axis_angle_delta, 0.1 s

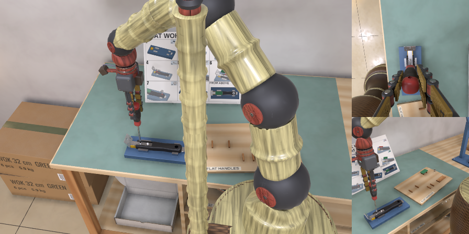R 389 463 210, 0 0 -100, 100 -3 0, 31. Camera -504 127 1080, 70 15 -70, 15 -99 -6

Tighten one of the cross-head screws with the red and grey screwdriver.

position: -0.1 0.0 0.5; rotation: -0.04 0.04 1.00 2.0; gripper: 0.0
